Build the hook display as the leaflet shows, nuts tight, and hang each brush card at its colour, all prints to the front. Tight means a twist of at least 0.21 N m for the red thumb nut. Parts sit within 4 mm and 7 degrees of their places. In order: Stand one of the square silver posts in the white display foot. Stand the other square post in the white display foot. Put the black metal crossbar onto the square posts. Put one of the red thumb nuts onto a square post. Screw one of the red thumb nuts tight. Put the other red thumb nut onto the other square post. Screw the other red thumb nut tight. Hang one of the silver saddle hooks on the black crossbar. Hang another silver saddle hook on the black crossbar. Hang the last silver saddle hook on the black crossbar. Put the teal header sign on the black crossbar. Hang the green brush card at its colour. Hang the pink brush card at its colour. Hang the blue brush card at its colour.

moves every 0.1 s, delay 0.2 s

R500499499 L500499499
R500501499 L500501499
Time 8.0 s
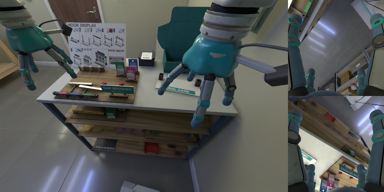C545 R526547292500600500402500522126t500427623i572500623m500572623r428500623e596494271 L427550320500600500597500477126t500573623i573500623m500427623r427500623e367492279 E513545

R500508499e500512499 L500508499e500506501
R500516499e499522499 L500517499e499513501
R500523499e499527498 L500522499e499519501
R501499499 L501498500
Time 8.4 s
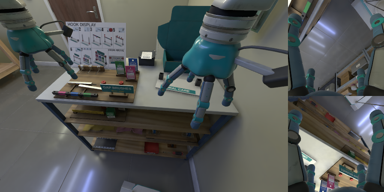C545 R526547292500600500402500522126t500427623i572500623m500572623r428500623e596495271 L427551320500600500597500477126t500573623i573500623m500427623r427500623e368491279 E513545

L502499498
hold
hold
hold
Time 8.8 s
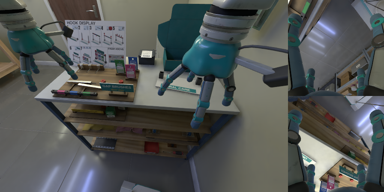C545 R526548292500600500402500522126t500427623i572500623m500572623r428500623e596495270 L427551320500600500597500477126t500573623i573500623m500427623r427500623e368491279 E513545

hold
E490495
E468484
E437468
E405452
E377438
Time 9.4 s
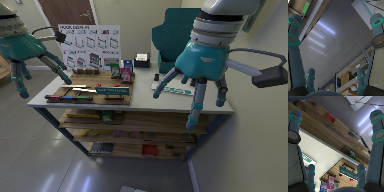C542 R518549294500600500401500511126t500427623i572500623m500572623r428500623e590496280 L417552311500600500599500488126t500573623i573500623m500427623r427500623e363492264 E507542

E358428
E350424
E352425
E365432
